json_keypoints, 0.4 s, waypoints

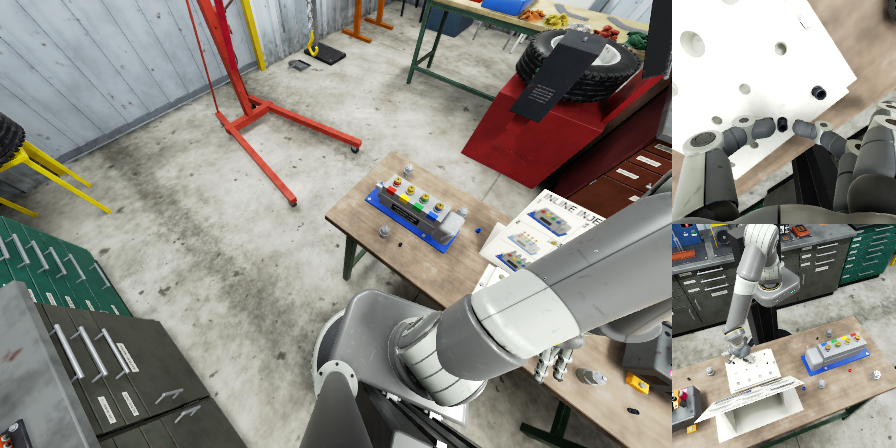R 261 -369 31, -4 -2 -100, -92 -38 4, 20, tips 0 -23 158, 30 120 161, 0 21 160, -30 123 158. Base. Camera 2 180 820, 46 17 -87, 35 -94 0
{"arm": {"points": [265.7, -366.7, 151.3, 279.5, -361.4, 30.5, 242.3, -376.6, 32.3], "thumb": [0.0, -22.7, 157.7], "index": [30.3, 120.1, 161.1], "middle": [0.0, 20.8, 160.0], "ring": [-30.3, 123.3, 158.0]}, "base": [0.0, 0.0, 0.000]}

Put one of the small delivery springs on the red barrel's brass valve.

{"arm": {"points": [266.7, -366.4, 147.1, 280.0, -361.3, 26.4, 243.8, -376.0, 28.1], "thumb": [0.0, -20.9, 158.0], "index": [30.3, 125.1, 157.1], "middle": [0.0, 18.9, 160.1], "ring": [-30.3, 124.1, 157.1]}, "base": [0.1, 0.0, 0.000]}
